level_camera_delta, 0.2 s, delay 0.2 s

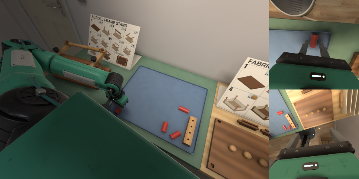R 500 262 63, 0 100 0, 80 0 -60, 110. L -91 609 338, -1 100 0, -81 -1 59, 41. Base. Head 37 53. Camera 650, 0 80 60, 100 0 0

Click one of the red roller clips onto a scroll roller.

L500523498500500500500 B500500500 E499500
